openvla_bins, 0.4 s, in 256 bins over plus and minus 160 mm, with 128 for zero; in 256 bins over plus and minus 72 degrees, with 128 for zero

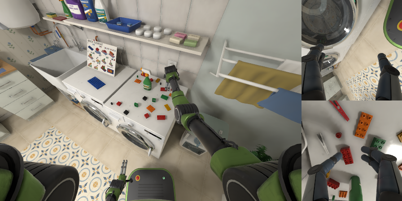R 155 -124 962, 0 62 78, -22 76 -61, 46, tips 0 -32 145, 12 31 146, -12 31 146. L -220 598 908, 0 -13 99, 0 99 13, 126, tips 0 75 145, 12 -74 147, -12 -74 147. Base. Head 0 52. Camera 1595, 0 -62 -78

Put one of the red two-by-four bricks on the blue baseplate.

128 128 128 128 128 128 92 128 128 128 128 128 128 128 128 128 128 128 128 128 128 128 255 128 128 128 128 128 128 128 128 128 140 71 140 128 128
